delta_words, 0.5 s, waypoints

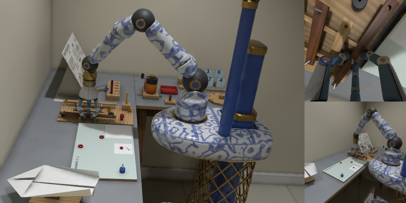R -221 824 1653, 0 100 0, 6 0 -100, 28, tips 0 -24 147, 20 11 146, -16 10 147. Base. Camera 862, 4 40 91, 99 -10 0

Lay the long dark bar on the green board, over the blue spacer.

R up 18 close 17t500504499i496498499m502498498 B500500500
